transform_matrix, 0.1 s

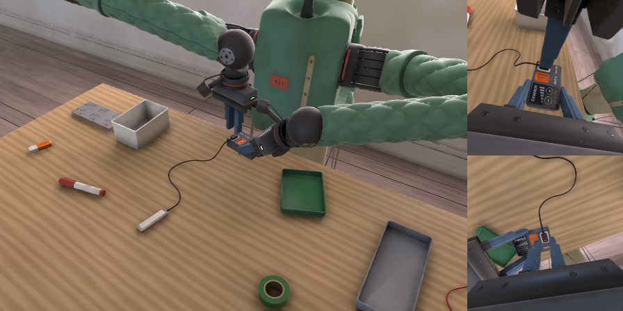R 506 -68 986, 0 0 -100, -38 -93 0, 18. L 515 -20 946, -29 -71 -64, -93 37 0, 55. Camera 1246 217 1541, -72 -28 -64, -37 93 1
right matrix: 0.926 -0.379 0.005 0.506 -0.379 -0.926 0.001 -0.068 0.004 -0.002 -1.000 0.986; gripper: 0.018
left matrix: -0.234 -0.929 -0.287 0.515 -0.597 0.370 -0.712 -0.020 0.767 0.005 -0.641 0.946; gripper: 0.055

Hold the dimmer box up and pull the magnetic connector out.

right matrix: 0.926 -0.378 0.005 0.506 -0.378 -0.926 0.001 -0.068 0.004 -0.003 -1.000 0.986
left matrix: -0.235 -0.930 -0.284 0.515 -0.597 0.369 -0.713 -0.020 0.767 0.003 -0.641 0.946; gripper: 0.045
